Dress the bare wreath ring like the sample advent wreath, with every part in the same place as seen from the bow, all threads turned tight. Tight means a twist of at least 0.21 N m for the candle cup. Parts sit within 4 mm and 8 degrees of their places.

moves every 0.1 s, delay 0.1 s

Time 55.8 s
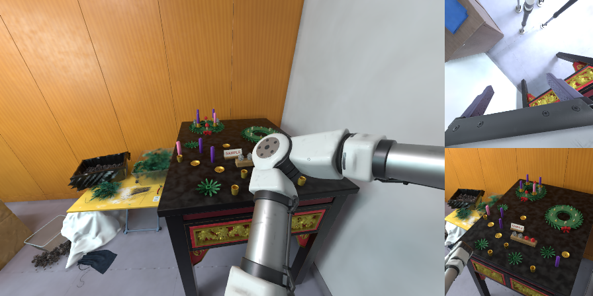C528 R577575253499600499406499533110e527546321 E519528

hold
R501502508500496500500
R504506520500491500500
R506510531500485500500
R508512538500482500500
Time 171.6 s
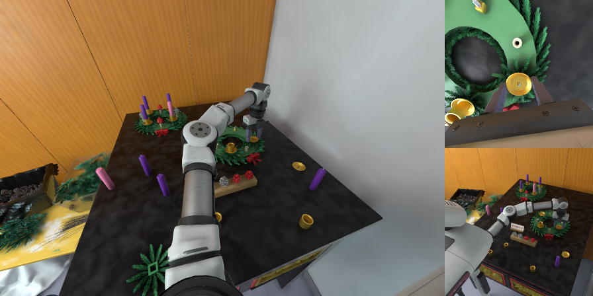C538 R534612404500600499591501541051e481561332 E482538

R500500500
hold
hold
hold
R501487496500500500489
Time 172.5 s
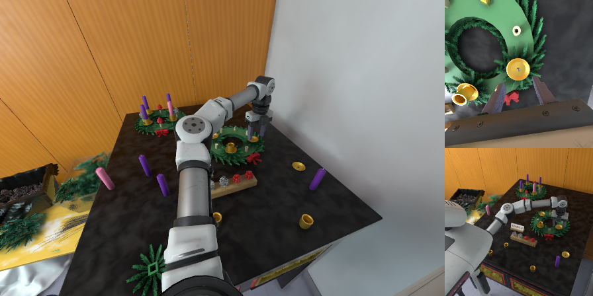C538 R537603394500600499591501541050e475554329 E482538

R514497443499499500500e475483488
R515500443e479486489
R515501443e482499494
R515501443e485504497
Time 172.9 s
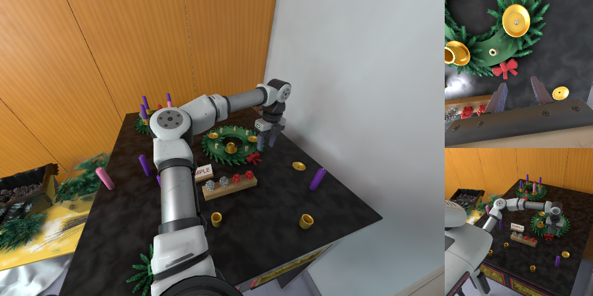C538 R542602374499600499591501542050e467549326 E482538

R514501443500499500500e489499496
R515500442e493501498
R515500442e496506501
R515500443e500504502
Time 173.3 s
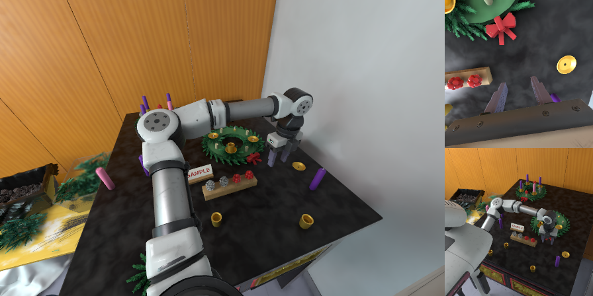C538 R548602350499600500590501543050e462550324 E482538

R514500443e504497500
R515500443e508495501
R515500443499499500500e513507507
R515502444e516507508
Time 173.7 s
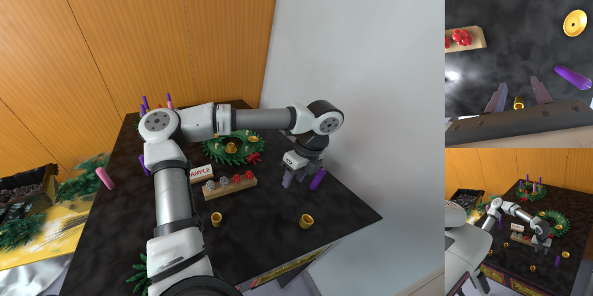C538 R554602324499600500590501544050e465550325 E482538

R514505446e518500505
R511508457e516495503
R507510470e512498503
R504508486
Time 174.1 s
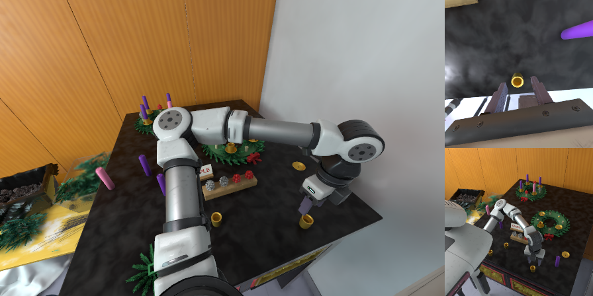C538 R558604307499600500590501544050e470550327 E482538

R502504495
hold
hold
R497512500
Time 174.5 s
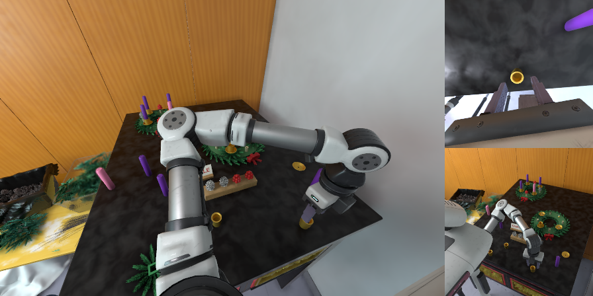C538 R559606304499600499590501544050e472550327 E482538

R495524500
R496529500
R499526500
R500516500
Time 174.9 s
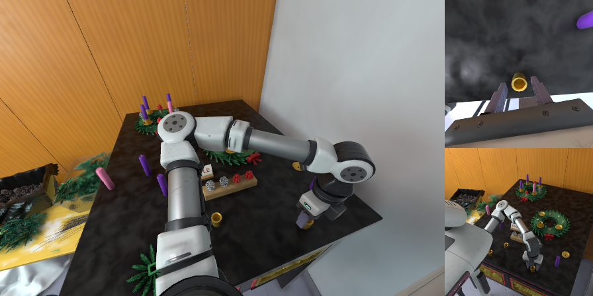C538 R558616304499600499590501544050e471554328 E482538

R500506500
hold
R500500500500500499476
hold
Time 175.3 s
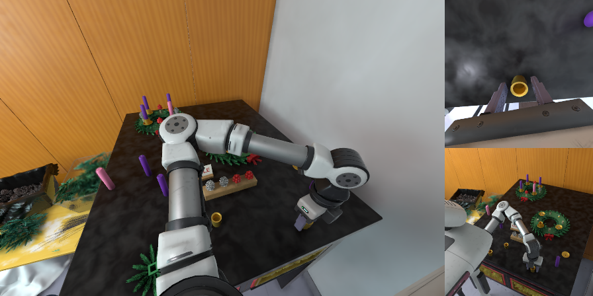C538 R558618304499600499590501544050e471554329 E482538

R500500500500500500500
hold
hold
hold
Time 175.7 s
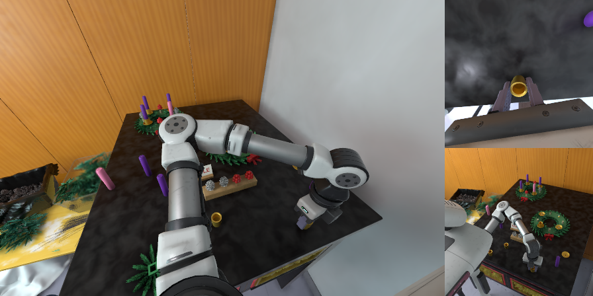C538 R558618304500600499590501544030e471554329 E482538

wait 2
R500486500
R499471501e498491496
R497457505e494487494
R493453510500498500500e490485491
